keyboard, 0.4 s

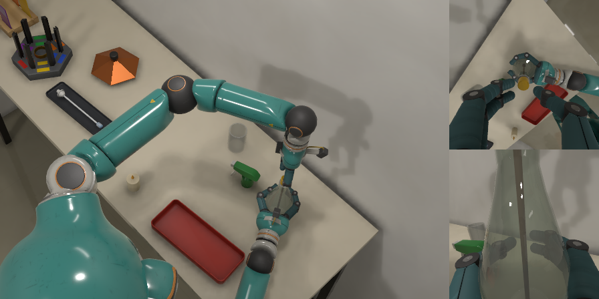R 241 1509 862, 30 0 95, 95 1 -30, 20, tips 0 -21 139, 12 16 139, -12 17 139. L 229 1354 819, 0 100 0, -13 0 -99, 29, tips 0 24 145, 12 -23 146, -12 -22 147. Base. Camera 1607, 4 84 55, 100 -5 0

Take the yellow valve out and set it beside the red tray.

R> x15 L> f19 s1 x12 thumb 0 -5 0 index 0 5 0 middle 0 6 0
